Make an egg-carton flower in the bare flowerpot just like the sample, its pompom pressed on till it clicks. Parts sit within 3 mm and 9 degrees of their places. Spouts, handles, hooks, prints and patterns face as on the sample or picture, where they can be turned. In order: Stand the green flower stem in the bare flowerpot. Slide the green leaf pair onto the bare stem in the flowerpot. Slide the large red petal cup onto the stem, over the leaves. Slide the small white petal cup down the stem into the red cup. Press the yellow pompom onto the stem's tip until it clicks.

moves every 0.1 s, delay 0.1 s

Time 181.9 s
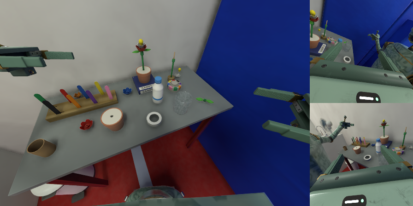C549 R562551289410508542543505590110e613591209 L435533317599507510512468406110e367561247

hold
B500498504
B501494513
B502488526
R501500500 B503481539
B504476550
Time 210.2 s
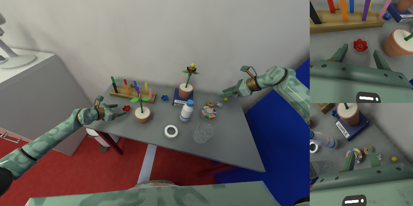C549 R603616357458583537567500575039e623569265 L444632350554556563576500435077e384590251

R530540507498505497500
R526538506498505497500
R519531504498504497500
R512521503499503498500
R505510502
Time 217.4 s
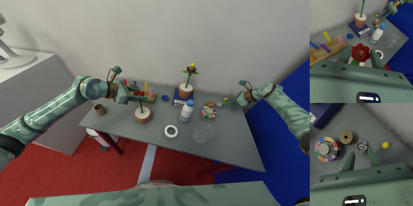C549 R617635359466586537573500569039e617574271 L482591339573556540548500412054e388578272

hold
hold
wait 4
R500499500499500500519 L499499500500500500519
hold
L500499499
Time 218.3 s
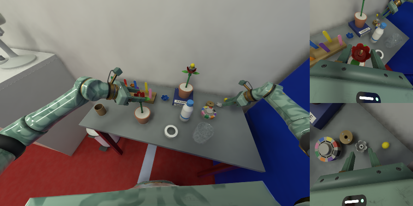C549 R617635360465587536573500569058e617574272 L482591340573556540548500412072e388578272

R500500499
R500500499
hold
L496497498
L490492494
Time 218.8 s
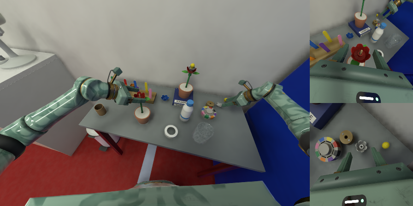C550 R617635359466587536573500569058e617574271 L481590339573556540548500412073e387578271

L483487492
L477484491500499500500
L474485500500497500500
L475492516500494500500
L477499530500491500500
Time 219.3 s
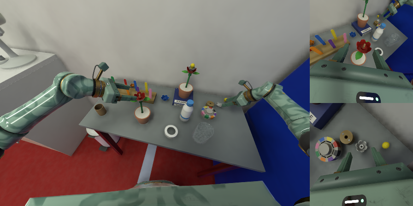C549 R617635360466587536573500569058e617574272 L468584341570556545554500416073e380572267

L478505536500489500500
L480506533500489500500
L485505524500492500500
L491503514501495501500
L496501506
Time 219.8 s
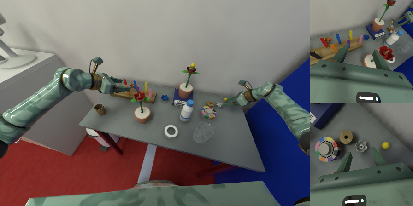C549 R617635359466587536573500569058e617574271 L460587355562556555566501424073e382573269

L499500501500499500500
hold
hold
R497504503
R494510506
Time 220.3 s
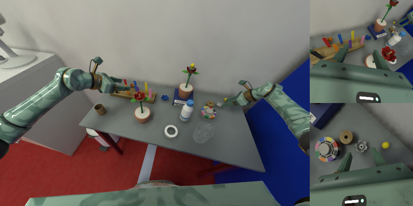C549 R616636360465587536573500569058e616574272 L460587355562556555566500425073e382573269

R491515509
R490517510
R493516507
R496512504
R498507501
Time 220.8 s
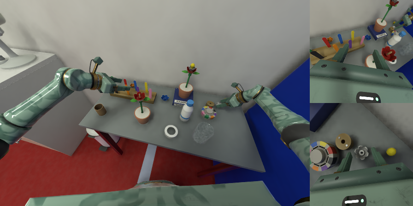C549 R612645364465587536572500569058e610577278 L460587355562556555566500425073e382573269

hold
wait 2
R501499500
R501499500501500500480
hold
R500499499500500500500
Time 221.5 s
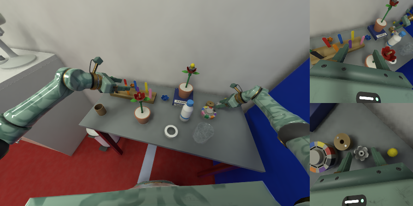C549 R612644364466586537573500569039e609577278 L460587355562556555566500425073e382573269

R500500499
hold
hold
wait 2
R500495500
R499486499
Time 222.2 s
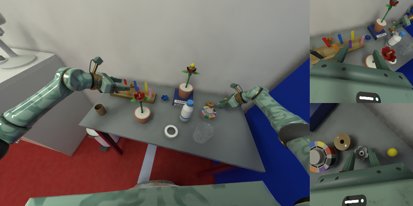C549 R612644364466586536573500569038e610577278 L460587355562556555566500425073e382573269

R496473498500498500500e511496490
R490462496500497500500e514493488
R485455495500496500500
R482452494500495500500
R479453493500494500500
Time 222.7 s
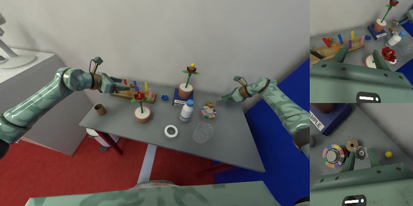C549 R607626363464587535569499572038e618571272 L460587355562556555566500425073e382573269

R476454493500494501500
R471456492500494501500
R466460490500493500500
R462465489500493500500
R459469489499493501500
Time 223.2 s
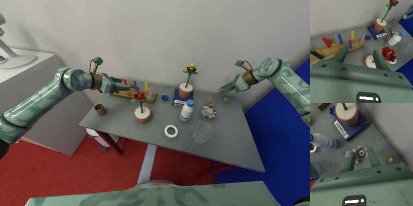C549 R592603359461587531560499580038e622564271 L460587355562556555566500425073e382573269

R457472489499493501500e495498509
R454475488500493501500e493501511
R452479488500493500500
R453482487500493500500
R452484487500493501500
